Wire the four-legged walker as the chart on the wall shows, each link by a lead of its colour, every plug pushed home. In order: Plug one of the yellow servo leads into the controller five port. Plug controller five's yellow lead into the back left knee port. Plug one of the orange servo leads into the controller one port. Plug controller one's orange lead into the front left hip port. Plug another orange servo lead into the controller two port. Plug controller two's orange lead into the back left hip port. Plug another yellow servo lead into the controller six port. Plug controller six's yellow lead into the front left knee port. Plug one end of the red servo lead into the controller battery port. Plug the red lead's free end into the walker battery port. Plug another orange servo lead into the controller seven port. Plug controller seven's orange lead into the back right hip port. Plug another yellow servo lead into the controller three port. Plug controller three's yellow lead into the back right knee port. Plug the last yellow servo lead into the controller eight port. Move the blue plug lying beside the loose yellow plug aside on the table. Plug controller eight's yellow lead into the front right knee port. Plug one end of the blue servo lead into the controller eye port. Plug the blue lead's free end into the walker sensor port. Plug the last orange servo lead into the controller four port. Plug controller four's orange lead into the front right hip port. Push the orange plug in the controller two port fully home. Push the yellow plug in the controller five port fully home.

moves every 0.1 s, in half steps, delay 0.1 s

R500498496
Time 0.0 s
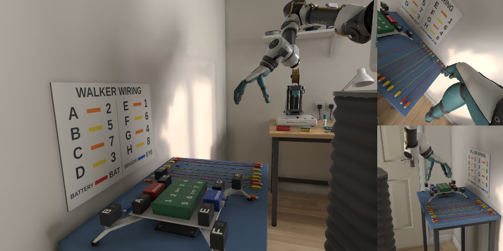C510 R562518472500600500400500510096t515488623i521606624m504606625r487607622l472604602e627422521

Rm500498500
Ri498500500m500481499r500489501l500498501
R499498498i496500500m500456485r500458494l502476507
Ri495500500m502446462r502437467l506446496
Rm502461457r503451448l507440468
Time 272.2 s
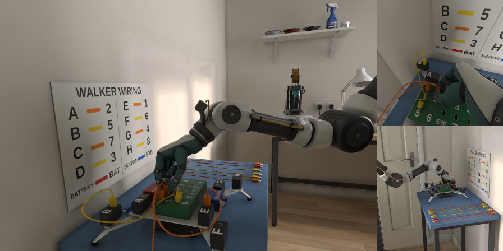C510 R482560376481583448406500535003t515533625i516559626m507543574r490540566l479539560e594533387

Rt501513496i502488495m500500499r500500499l500500499
Rt503525491i505478490m500500497r500500497l500500497
Rt504532485i506471484
Rt504531486m500500497r500500497l501500497
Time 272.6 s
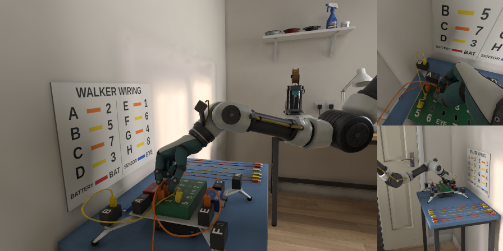C510 R482560376481583448406500535001t515534624i516556625m507544572r490540564l479539558e594532387

Ri506471485m500500497r500500497
Rm500500497r500500497l501501498
Rm500500497r500500497l500500498
hold
Rm500500497r500501497l500500498
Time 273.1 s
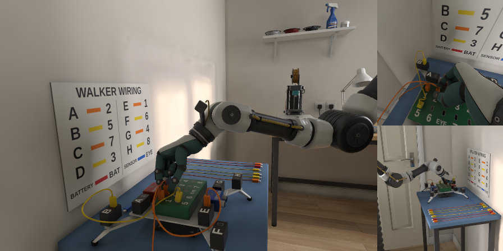C510 R482560376481583448406500535000t515535624i516556625m507544567r490540560l479539554e594533387

R503490497
R503486497m500500497l500501498
R501482499m500501498r500501498
R503478500
R503474500
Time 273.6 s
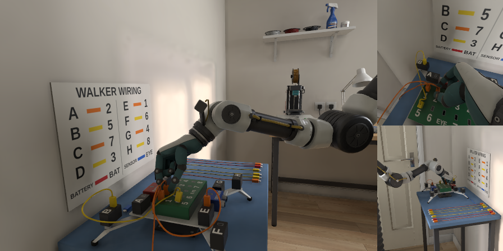C510 R482560376481583448406501535000t513535624i516557625m507545564r490541557l478540552e594533387

R503474500m500500499r499502499l500501499
R504484498
R501488499
R501484499
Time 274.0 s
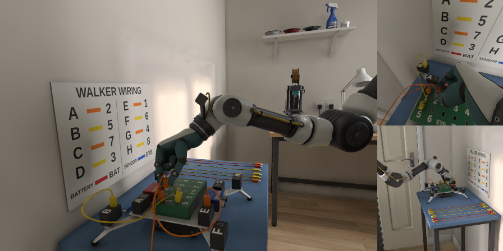C510 R482556376480583448406500535000t514535624i516556625m507545563r490543556l478541551e594532387

R501480499
hold
hold
R504496498
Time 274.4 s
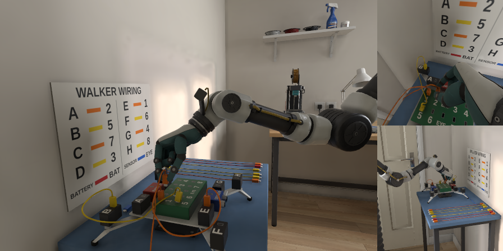C510 R482553376480583448406500535000t514535624i516556625m507545563r490543556l478541551e593532387

hold
hold
hold
hold
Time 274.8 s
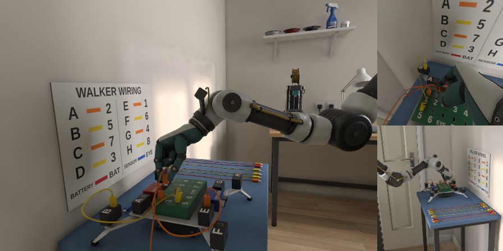C510 R482553376481583448406500535000t514535624i516556625m507545563r490543556l478541551e593532387

R498482496
R493466493
R481438485t507530486
R475422477
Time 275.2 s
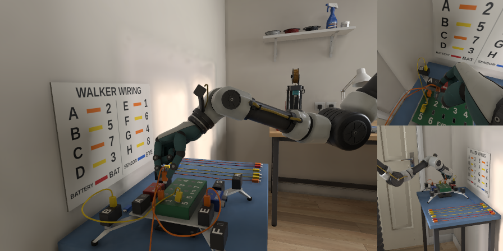C510 R481550376481583448406500535000t514535624i516556625m507545563r490543556l478541551e592531387

R466414463
R463420449
R463432433
R467440423
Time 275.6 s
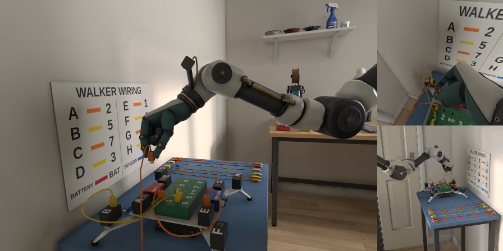C510 R475536369481583448406500535000t515535624i516557625m507545563r490543556l478541551e584521381

R475448415
R485452410
R496460410
R504466414
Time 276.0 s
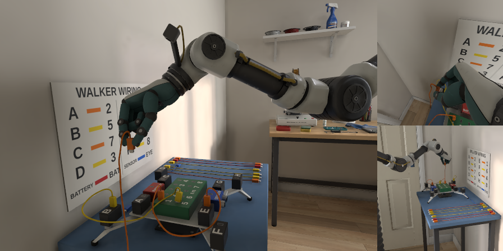C510 R469525353481583448406500535000t515535624i516557625m507545563r490543556l478541551e578510370

R507474433
R507482457
R504490481
R502494491499500501500
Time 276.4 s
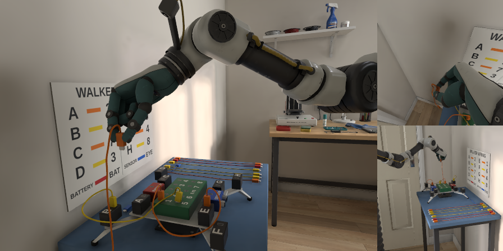C510 R469520339481583448406500535000t515535624i516557625m507545563r490543556l478541551e578506362

hold
hold
hold
hold
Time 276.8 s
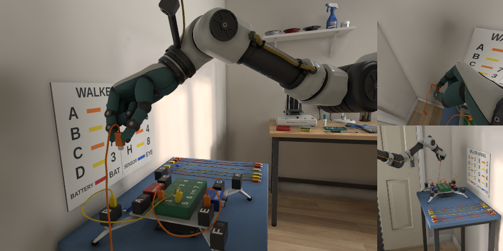C510 R469520338480583447406500535000t515535624i516557625m507545563r490543556l478541551e579506362

hold
hold
hold
hold
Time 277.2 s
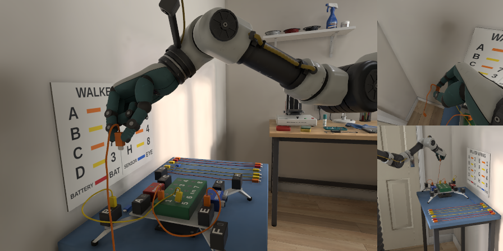C510 R469520338480583447406500535000t515535624i516557625m507545563r490543556l478541551e579506362

R504496498
hold
hold
hold
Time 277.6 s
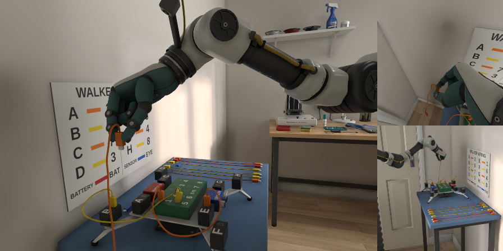C510 R469520338480583447406500535000t515535624i516557625m507545563r490543556l478541551e579506362

hold
hold
hold
hold
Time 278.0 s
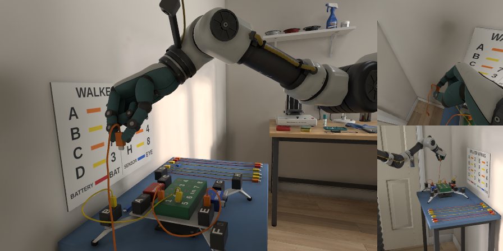C510 R469520338480583447406500535000t515535624i516557625m507545563r490543556l478541551e579506362

hold
hold
hold
hold
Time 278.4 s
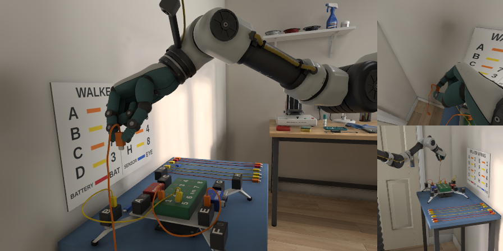C510 R469520338480583447406500535000t515535624i516557625m507545563r490543556l478541551e579506362

hold
hold
hold
hold
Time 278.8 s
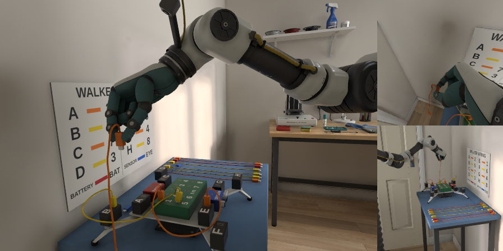C510 R469520338480583447406500535000t515535624i516557625m507545563r490543556l478541551e579506362

hold
hold
R503482500
R503466500
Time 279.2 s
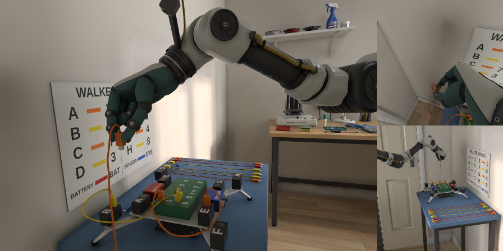C510 R469520338480583447406500535000t515535624i516557625m507545563r490543556l478541551e579506362

R501442499504500501500
R503428497508496500500
R504408498516494501500
R504400504520492499500
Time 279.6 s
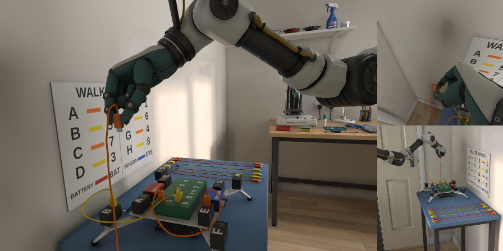C510 R469509339481585450406498533000t515535624i516557625m507545563r490543556l478541551e576499360

R506398517521490501500
R507402528521490501500
R505402524521490501500
R503394511521490501500
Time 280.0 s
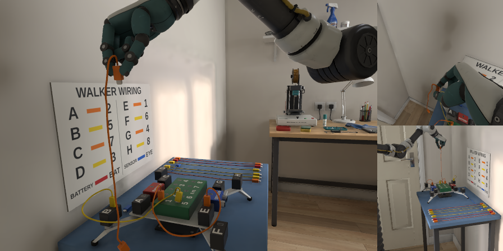C510 R470492342483590460404494528000t515535624i516557625m507545563r490543556l478541551e572489361

R504392501523490502500
R504392498523490502500
R506392500521490501500
R509396505521492501500
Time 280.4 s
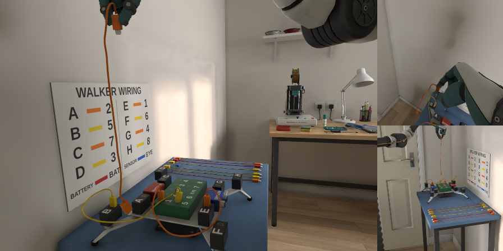C510 R470472345485595474402490520000t515535624i516557625m507545563r490543556l478541551e570470361

R513434518521492501500
R517472526521490501500
R518496536521490501500
R521500542523490502500
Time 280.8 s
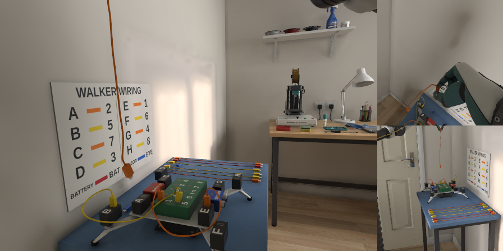C510 R472458348486598487401488512000t515535624i516557625m507545563r490543556l478541551e571454362

R526498549523490502500
R529496554521490501500
R532496565521492501500
R535498574521492501500t504530487
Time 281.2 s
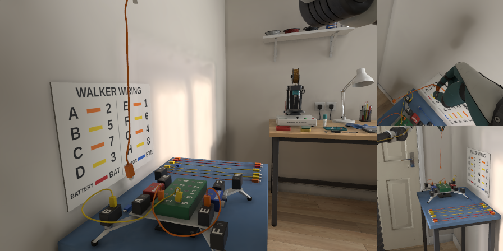C510 R476458359486599501401486502000t515535624i516557625m507545563r490543556l478541551e569463363

R539498585523490499500
R540496589523490499500
R542496590523490499500
R545498590521490501500
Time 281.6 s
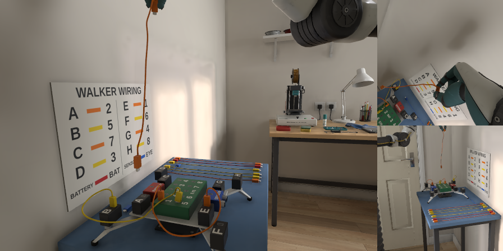C510 R484458379484597517401485493000t515535624i516557625m507545563r490543556l478541551e567474371

R543496589521492501500
R543496592523492499500
R542496593523492499500
R542498590520490499500
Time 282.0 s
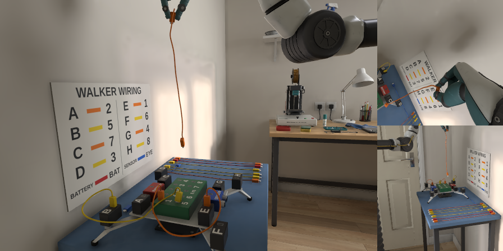C510 R491458396483594529402486485000t515535624i516557625m507545563r490543556l478541551e566479378

R542498590520490499500
R543500592523490499500
R543506592523492499500
R542518590521492501500
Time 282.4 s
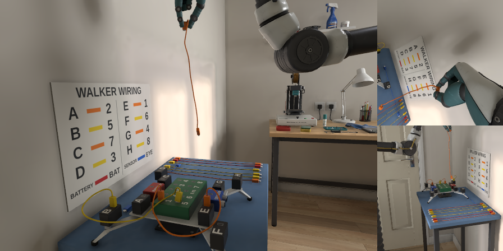C510 R499458415480589541403489477000t515535624i516557625m507545563r490543556l478541551e567485391

R543534592521490501500
R542546588521490501500
R534546572517492499500
R525542553513494501500
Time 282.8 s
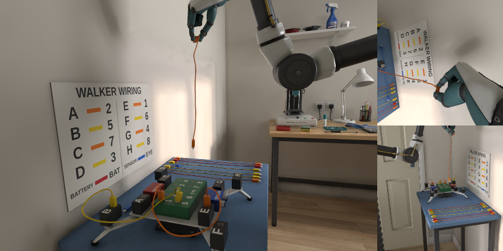C510 R507465434477582553405493469000t515535624i516557625m507545563r490543556l478541551e572495408

R520538537511496500500
R520540537511496500500
R523554546514494499500
R526572554517492502500
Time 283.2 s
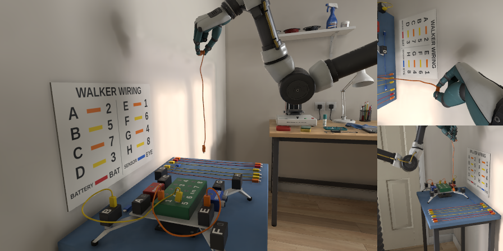C510 R511475446475576559407496465000t515535624i516557625m507545563r490543556l478541551e585507427

R528582553516492501500
R524578547513494501500
R520568540
R517558532
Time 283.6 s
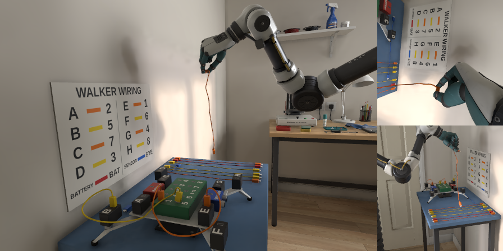C510 R516489456472570565408500461000t515535624i516556625m507545563r490543556l478541551e604511444

R512540522
R505526510
R490512490
R473504473
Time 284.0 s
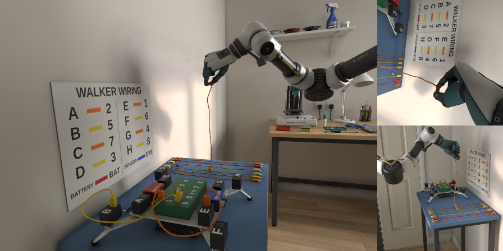C510 R518500461471569566408500460000t515535624i516556625m507545563r490543556l478541551e618506456

R459504453
R453508445
R452516442
R458518448
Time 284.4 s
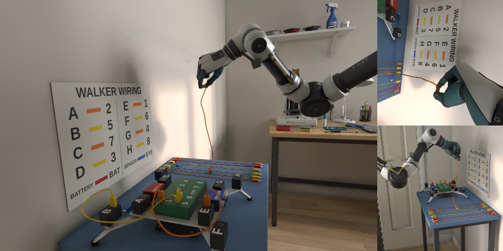C510 R511501454471570565408500460000t515535624i516556625m507545563r490543556l478541551e605517440

R477510466t506530486
R494500486
hold
hold
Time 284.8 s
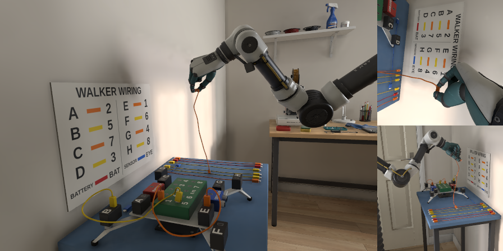C510 R505504447471570566408500460000t515535624i516557625m507545563r490543556l478541551e597522426

hold
hold
R501496496
hold
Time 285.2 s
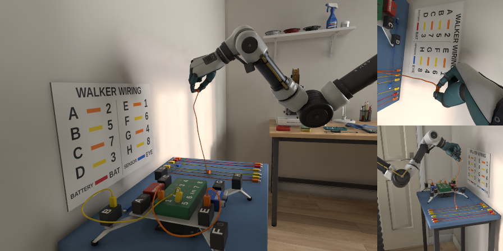C510 R505504447471570566408500460000t515535624i516557625m507545563r490543556l478541551e597522426

hold
hold
hold
hold
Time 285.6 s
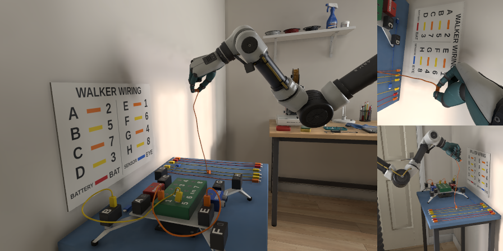C510 R505504447471570566408500460000t515535624i516557625m507545563r490543556l478541551e597522426

hold
hold
R499498486
R493500469497500500500
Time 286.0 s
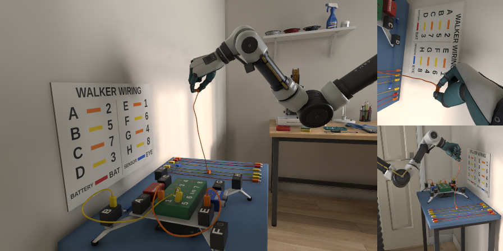C510 R505504447471570566408500460000t515535624i516557625m507545563r490543556l478541551e597523425

R485506443489506500500
R478512420479512499500
R477520408470516500500
R477524410467518500500
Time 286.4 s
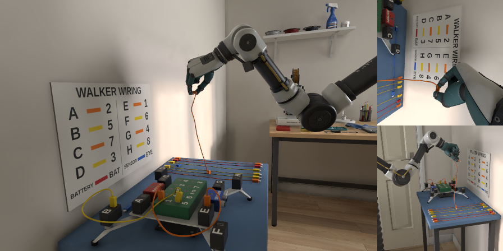C510 R502507435475576560406496465000t516535624i516557625m507545563r490543556l478541551e590524410

R480526419466518501500
R482524426466518501500
R482524429465518500500t504530486
R482522429465518500500
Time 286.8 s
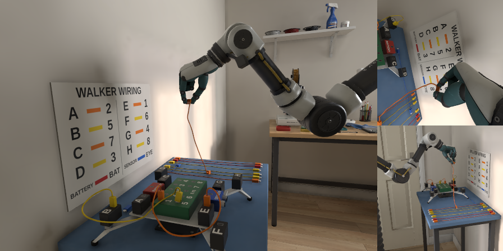C510 R498512420480587545403490477000t516535624i516557625m507545563r490543556l478541551e587525399

R483518430465518500500
R483512433466518501500
R485508434465518503500
R485508434465516503500
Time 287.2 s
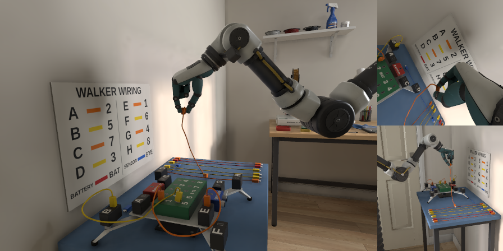C510 R493517404485596522401486495000t515535624i516557625m507545563r490543556l478541551e585523389

R485510434463516501500
R485510437465516500500
R485512437465518503500
R483516438465518503500
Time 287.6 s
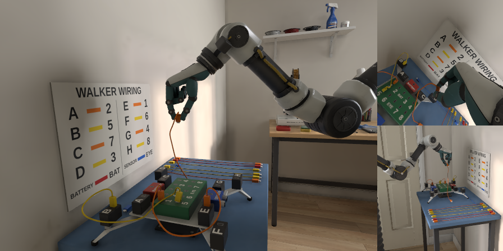C510 R490520390486599499402486510000t515535624i516557625m507545563r490543556l478541551e585522383

R484528441465518503500
R482538443465518503500
R484554455466518504500
R485568467466518504500
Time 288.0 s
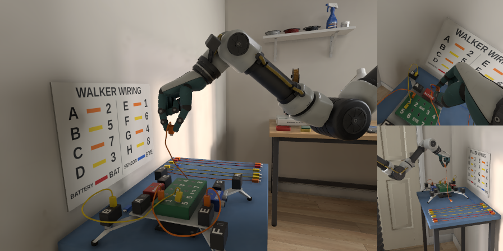C510 R486527378482596477404489526000t515535624i516557625m507545563r490543556l478541551e587525379

R488582483465518503500
R491588495465516503500
R496588504469514504500
R500580508475512504500
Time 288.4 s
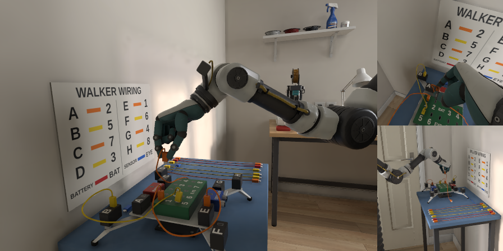C510 R483542374478589459408494538000t515535624i516557625m507545563r490543556l478541551e591529381

R503558508485508502500
R503532506
R501512501
hold
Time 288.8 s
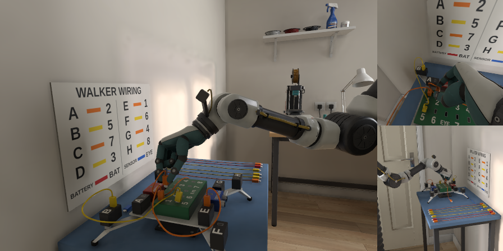C510 R482555375474583450410498544000t515535624i516557625m507545563r490543556l478541551e596534384

hold
hold
hold
hold
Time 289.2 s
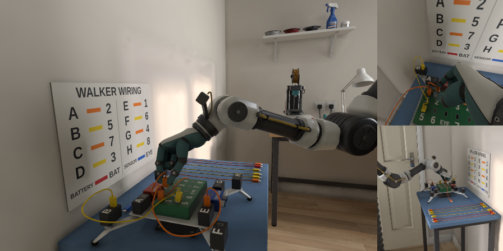C510 R482555375474583450410498544000t515535624i516557625m507545563r490543556l478541551e596534384

R503506500500498503500
R503516503502494504500
R504520504
R501510501500498503500
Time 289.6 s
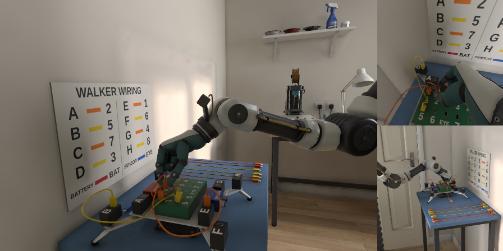C510 R482558376474583450409496541000t515535624i516557625m507545563r490543556l478541551e597534385

R501504499
hold
hold
hold
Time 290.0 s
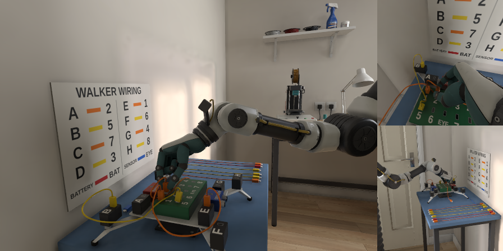C510 R482559376473582450409495541000t515535624i516557625m507545563r490543556l478541551e597535385

hold
hold
hold
hold
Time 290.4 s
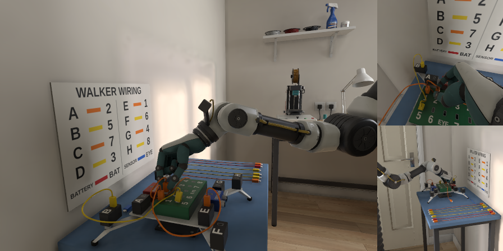C510 R482559376473582450409496541000t515535624i516557625m507545563r490543556l478541551e597535385

hold
hold
hold
hold
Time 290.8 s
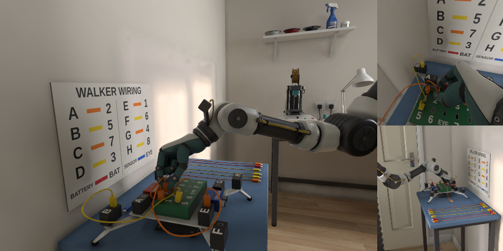C510 R482559376473582450409496541000t515535624i516557625m507545563r490543556l478541551e597535385

hold
hold
hold
Rt505532485i506469484
